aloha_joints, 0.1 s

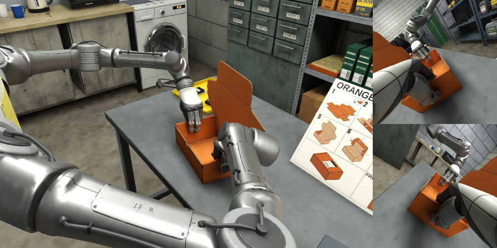R joints 56 60 -63 107 104 -41 -38, 608 -138 49, 5 22 -97, 15 96 22, 4, tips 17 38 134, 25 59 134, 6 58 134, -11 48 60. L joints 62 45 -58 84 118 -63 -64, 647 86 51, -4 -23 -97, 18 96 -23, 14, tips 17 -38 132, 25 -68 135, 8 -68 135, -11 -47 60. Torso joints 673. Base. Camera 155 -675 667, 44 71 -55, 84 -54 -3
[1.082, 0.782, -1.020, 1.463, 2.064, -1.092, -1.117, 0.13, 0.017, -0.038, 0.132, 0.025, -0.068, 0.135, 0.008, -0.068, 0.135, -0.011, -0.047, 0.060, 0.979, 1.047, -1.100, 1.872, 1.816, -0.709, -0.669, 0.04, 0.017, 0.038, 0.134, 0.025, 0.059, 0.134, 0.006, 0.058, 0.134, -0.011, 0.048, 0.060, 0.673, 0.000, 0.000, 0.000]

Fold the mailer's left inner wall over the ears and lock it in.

[1.081, 0.774, -1.022, 1.453, 2.063, -1.093, -1.119, 0.00, 0.011, -0.046, 0.130, 0.025, -0.064, 0.134, 0.007, -0.063, 0.133, -0.012, -0.047, 0.061, 0.964, 1.034, -1.099, 1.847, 1.840, -0.714, -0.687, 0.00, 0.020, 0.067, 0.122, 0.023, 0.047, 0.129, 0.006, 0.046, 0.128, -0.011, 0.047, 0.060, 0.672, 0.000, 0.000, -0.001]
